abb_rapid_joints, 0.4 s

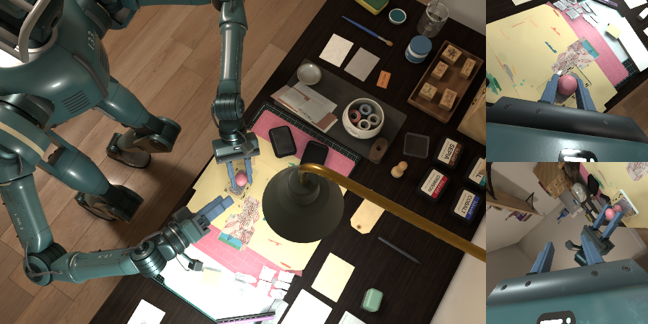R joints 38 40 -21 99 -73 51 70, 550 -132 211, 42 90 -9, -43 10 -90, 52. L joints 94 26 -101 95 -104 42 25, 550 -27 83, 40 -51 -76, -79 -62 0, 32. Torso joints 253. Base. Camera 709 -408 1312, -13 33 -94, 91 42 1
T_ROB_R: MoveAbsJ [37.7,39.8,-21.2,99.3,-73.2,51.2,69.7], vmax, fine, tool0;
T_ROB_R: g_MoveTo 52.0;
T_ROB_L: MoveAbsJ [93.5,25.9,-101.3,94.6,-103.8,41.5,24.6], vmax, fine, tool0;
T_ROB_L: g_MoveTo 32.1;
Set_torso [252.8];
Set_base [0.0,0.0,0.0];

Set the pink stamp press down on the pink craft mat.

T_ROB_L: MoveAbsJ [93.4,25.0,-101.8,96.5,-117.0,47.4,46.6], vmax, fine, tool0;
T_ROB_L: g_MoveTo 0.4;
